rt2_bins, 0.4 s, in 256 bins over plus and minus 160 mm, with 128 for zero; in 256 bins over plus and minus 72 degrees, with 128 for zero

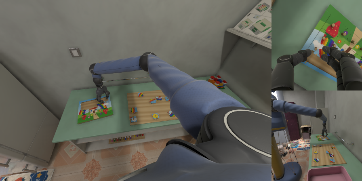R 878 -123 78, 1 -1 -100, -31 95 -1, 32, tips 0 -28 176, 15 27 178, -15 25 178. Base. Head -31 45. Camera 129 -45 900, 60 -36 -71, -51 -86 0

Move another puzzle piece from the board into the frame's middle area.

0 91 49 128 129 129 73 202 128 128 128 128 128 128 128 128 128 128 128 128 128 128
